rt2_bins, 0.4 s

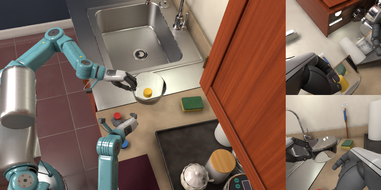R 561 -61 93, -1 78 -62, 100 1 0, 41, tips 15 8 124, 15 84 126, 6 44 74. L 638 64 100, 62 -34 -71, -66 27 -70, 0, tips 15 -39 124, 21 -57 125, 5 -53 125. Camera 352 -705 1266, 23 51 -83, 95 -31 7

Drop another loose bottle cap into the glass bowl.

0 118 122 109 126 127 121 148 128 128 128 128 128 128 128 128 128 128 128 128 128 128 128 255 128 128 128 128 128 128 128 128 128
